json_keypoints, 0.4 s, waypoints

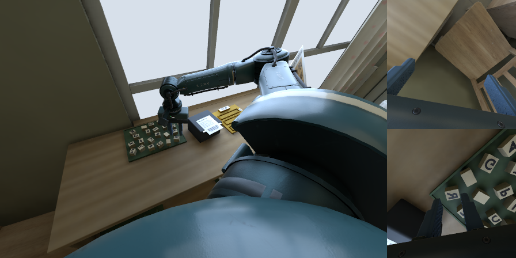R 418 -341 843, 0 -1 -100, 80 60 -1, 30. L 549 172 1050, 0 0 -100, 0 100 0, 110. Base. Head -50 45. Camera 82 -62 1292, 46 -54 -71, -76 -65 0
{"right": {"points": [418.3, -340.4, 962.9, 397.8, -356.2, 843.2, 437.7, -326.4, 842.7]}, "left": {"points": [549.2, 172.0, 1169.7, 549.1, 236.9, 1049.6, 549.2, 106.9, 1049.7]}, "base": [0.0, 0.0, 0.000], "head": [-0.866, 0.785]}

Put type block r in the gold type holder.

{"right": {"points": [421.7, -342.5, 929.3, 401.3, -356.8, 809.3, 441.2, -327.1, 809.3]}, "base": [-0.2, -0.1, 0.000]}
